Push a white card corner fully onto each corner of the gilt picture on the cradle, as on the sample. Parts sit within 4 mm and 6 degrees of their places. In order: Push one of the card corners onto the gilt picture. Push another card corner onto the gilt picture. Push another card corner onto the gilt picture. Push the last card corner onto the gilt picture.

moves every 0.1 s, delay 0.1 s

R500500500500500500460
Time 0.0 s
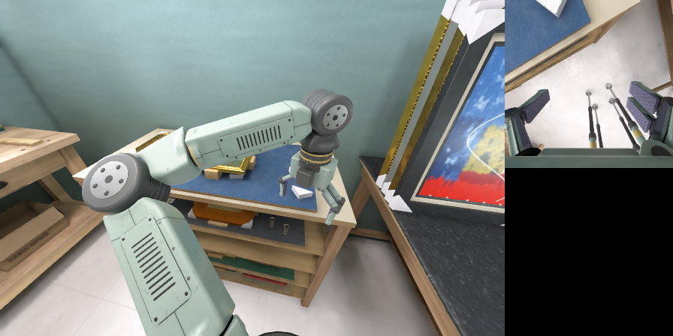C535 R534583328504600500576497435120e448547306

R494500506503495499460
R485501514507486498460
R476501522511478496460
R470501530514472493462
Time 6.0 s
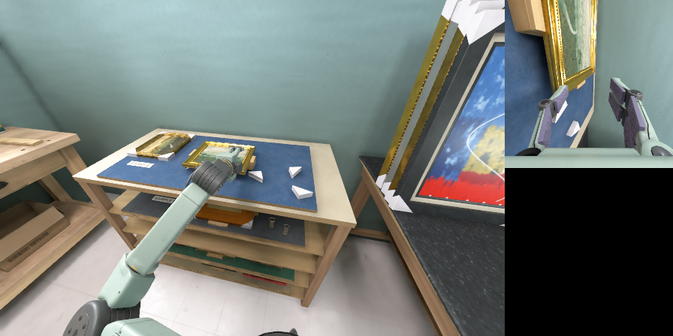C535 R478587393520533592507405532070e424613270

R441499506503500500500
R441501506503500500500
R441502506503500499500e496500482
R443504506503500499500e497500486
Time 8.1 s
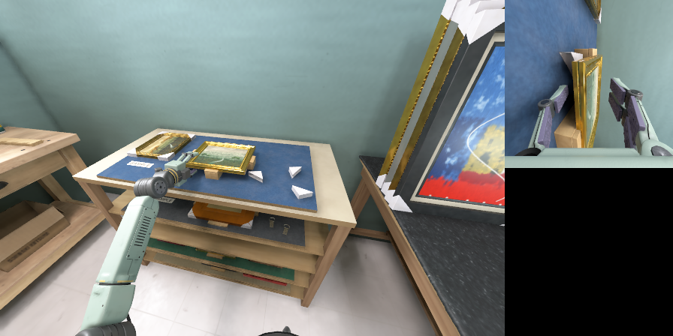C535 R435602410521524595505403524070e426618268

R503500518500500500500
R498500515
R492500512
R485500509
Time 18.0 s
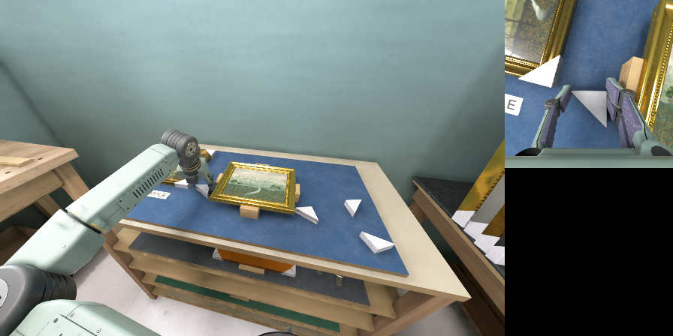C535 R451604377499591541600500503057e419569270

R500484496
R500491499
hold
R500500500
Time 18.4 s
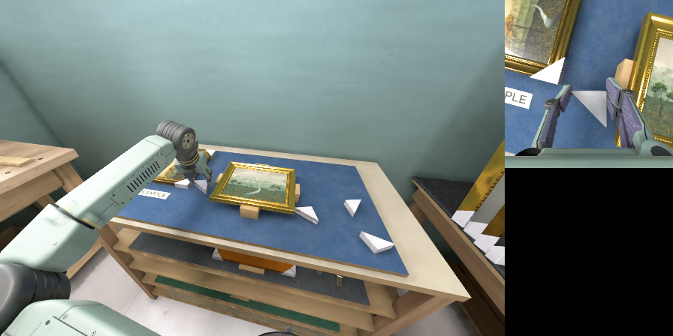C535 R451600376499591541600500503057e419567270

hold
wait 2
R501485504500496499500
R504471509499491499500
R508474521497480498500
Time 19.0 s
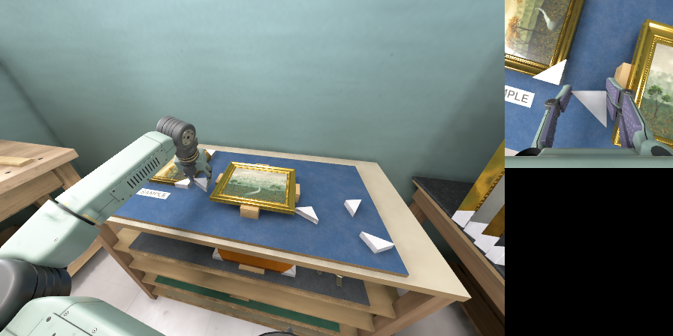C535 R451594378497591540600499510057e421562273

R512487534496470497500
R514495541496465498500
R514498540497464499500
R514499539499464500500
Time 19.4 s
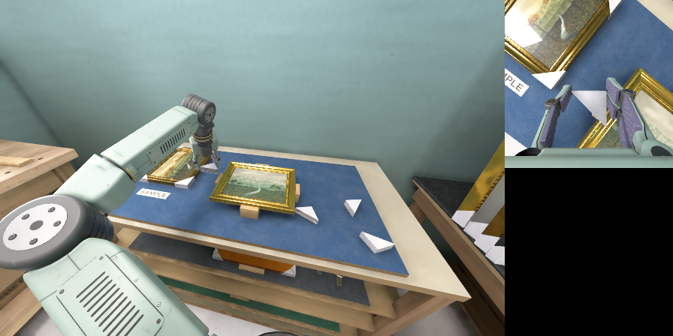C535 R457590394483594530583498555057e434553294

R513501539500465502500
R513502539500465504500
R513503538501465505500
R513510532502469505500
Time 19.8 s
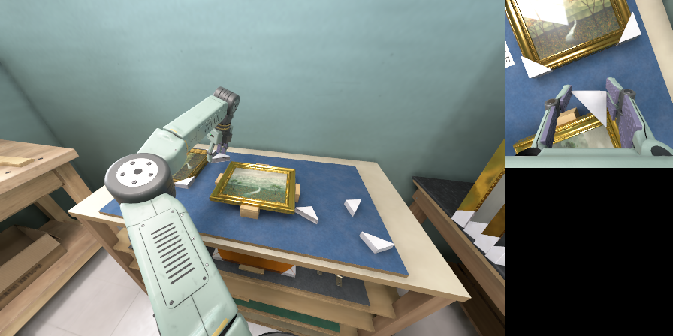C535 R462591411467593516544501590057e457551316

R512518522503476505500
R508522510502486504500
R506522501501494502500
R502514498
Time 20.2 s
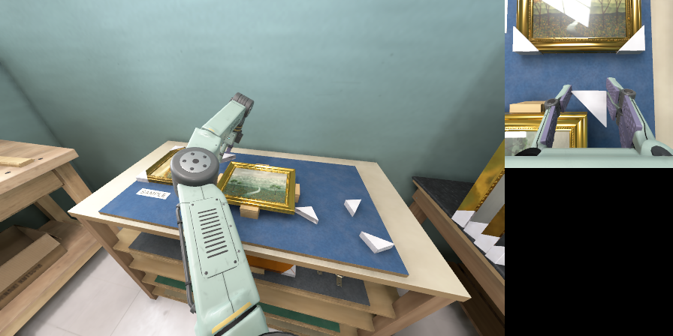C535 R466599416460591509522500598057e468556324

hold
hold
hold
R501500498
R502500495
